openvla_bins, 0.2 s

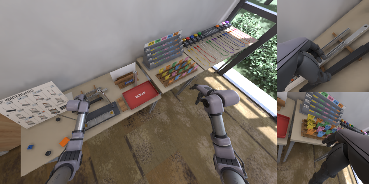R 400 25 659, 0 45 89, 0 -89 45, 96, tips 15 -12 123, 26 105 124, 5 106 125, -16 106 122, -40 102 103. L -474 86 843, -1 43 90, 46 80 -38, 38, tips 15 -20 125, 23 -73 125, 5 -73 125, -11 -40 66, -27 -38 60. Base. Head 0 63. Camera 885, 0 -45 -89

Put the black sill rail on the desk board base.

128 128 128 128 128 128 255 128 128 128 128 128 128 128 128 128 128 128 128 128 128 128 124 132 138 128 125 122 102 128 128 128 128 128 128 128 128 128 128 128 128 128 128 128 128 128 128 128 128
